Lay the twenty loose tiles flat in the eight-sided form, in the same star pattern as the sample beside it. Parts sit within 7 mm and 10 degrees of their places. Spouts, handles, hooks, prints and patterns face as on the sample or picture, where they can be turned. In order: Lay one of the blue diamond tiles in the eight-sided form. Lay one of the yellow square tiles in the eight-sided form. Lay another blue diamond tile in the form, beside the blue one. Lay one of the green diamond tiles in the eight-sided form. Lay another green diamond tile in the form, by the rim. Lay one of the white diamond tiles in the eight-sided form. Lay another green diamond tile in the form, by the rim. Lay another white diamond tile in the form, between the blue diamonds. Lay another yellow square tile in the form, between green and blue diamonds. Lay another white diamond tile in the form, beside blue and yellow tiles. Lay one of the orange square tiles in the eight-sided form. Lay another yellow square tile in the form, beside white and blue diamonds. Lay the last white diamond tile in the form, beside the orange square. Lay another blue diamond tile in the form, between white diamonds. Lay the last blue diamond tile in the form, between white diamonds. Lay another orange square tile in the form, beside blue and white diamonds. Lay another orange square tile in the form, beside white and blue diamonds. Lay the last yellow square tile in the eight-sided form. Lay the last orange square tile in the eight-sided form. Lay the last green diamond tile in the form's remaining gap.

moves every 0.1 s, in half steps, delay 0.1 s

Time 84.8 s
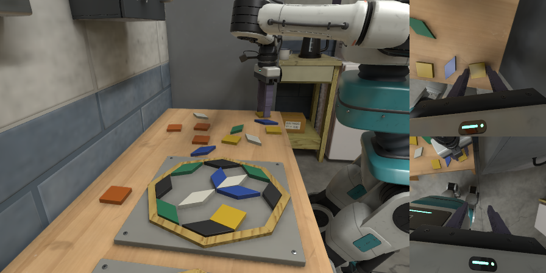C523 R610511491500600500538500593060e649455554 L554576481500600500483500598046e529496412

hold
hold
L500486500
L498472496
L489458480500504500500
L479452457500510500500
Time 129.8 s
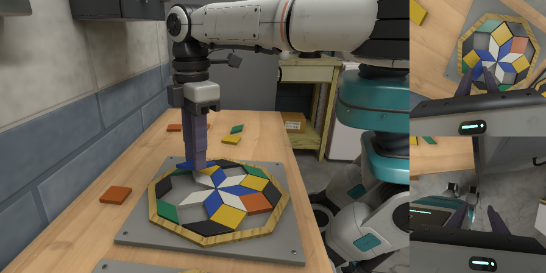C523 R610511491500600500538500593060e649454554 L498567367500600501544500410032e554500319

L495514453499530502500
L497512473497520501500
L500508488498510499500
L500504496500504500500
L500500500
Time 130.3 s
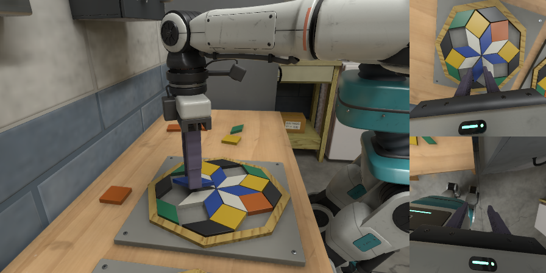C523 R610511491500600500538500593060e649454554 L497569357500600500526500403032e559501315

hold
hold
hold
L499504502
L499508502
L500510500
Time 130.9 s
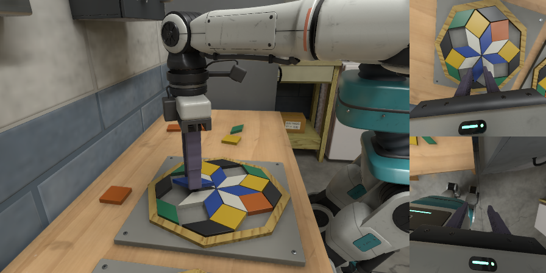C523 R610511491500600500538500593060e649454554 L497570358500600500525500403032e559501315

L502512501
L503510499
L503506499500500500505
L503502499
hold
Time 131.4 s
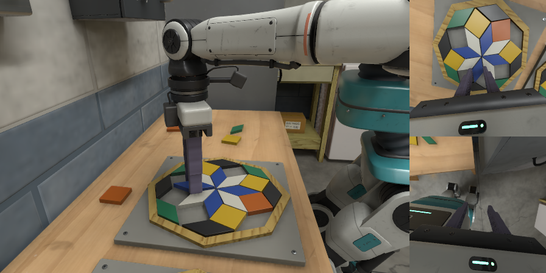C523 R610511491500600500538500593060e649454554 L497572358500600500525500403032e559502315

hold
hold
hold
hold
hold
L501486503
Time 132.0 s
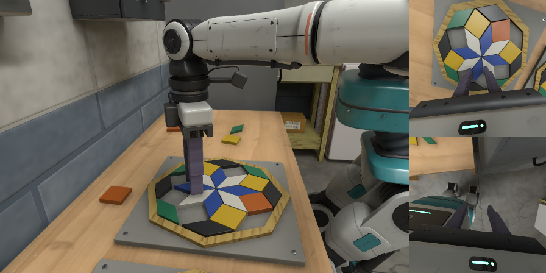C523 R610511491500600500538500593060e649454554 L497572358500600500525500403037e559502315

L498474511500502500507
L498472536
L495476564500504500515
L492484588499506502500e452482539
L491492602499508502522
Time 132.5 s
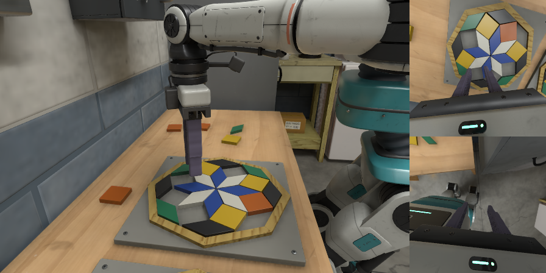C523 R610511491500600500538500593060e649454554 L497566367500600500523500403049e555501318

L490496608499508502500
L490500608500506500500
L488500607502506501500
L488500607501506503500
L488500607501508503500
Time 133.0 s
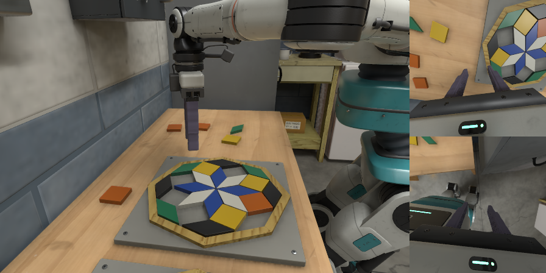C523 R610511491500600500538500593060e649454554 L494566396499600499517499401060e539497333

L486500606501508503500e455490580
L483504604502506501500e460492583
L481510603502506501500e465498586
L480530597501508503500e471508589
L479548590501508503500
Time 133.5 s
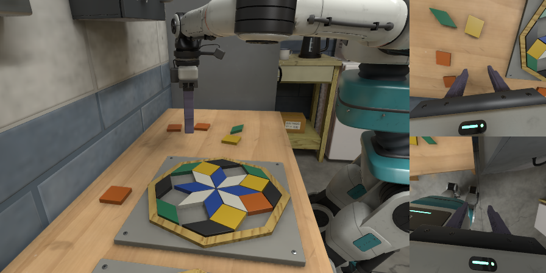C523 R610511491500600500538500593060e649454554 L489567425497600499510500401060e527495356

L472538590501506503500
L465518591501506503500
L456504579501508503500
L451502555501508503500
L457500526
